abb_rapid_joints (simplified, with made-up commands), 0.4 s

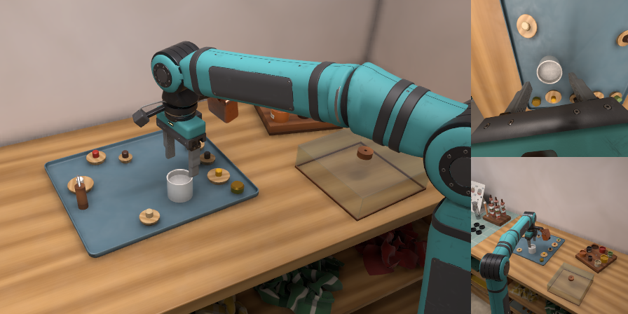R joints -43 3 98 0 78 99, 521 430 97, 0 0 -100, 83 56 0, 73. Base. Camera -353 460 748, 80 -13 -59, -13 -99 4
MoveAbsJ [-43.2,3.4,98.4,-0.4,78.0,99.2], v10, fine, tool0;
g_MoveTo 73.5;
Set_base [0.0,0.0,0.0];

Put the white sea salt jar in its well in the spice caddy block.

MoveAbsJ [-43.6,3.5,99.1,0.0,77.1,99.6], v30, fine, tool0;
Set_base [-0.1,-0.1,0.0];
